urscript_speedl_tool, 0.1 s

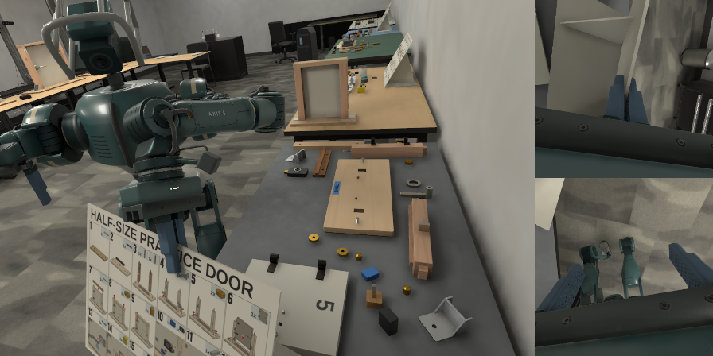R -566 284 549, 0 100 0, -99 0 -14, 110. L -176 307 344, 6 87 -49, -50 -40 -77, 3. Base. Camera 1378, -7 48 88, 99 14 0

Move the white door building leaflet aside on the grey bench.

speedl(in_tool([0.000, 0.000, 0.000, 0.00, 0.00, 0.00]), a=5) # right
rq_move(0) # right
speedl(in_tool([0.121, 0.060, 0.146, -0.07, 0.41, -0.78]), a=5) # left
rq_move(253) # left
set_base([0.000, 0.000, 0.00])
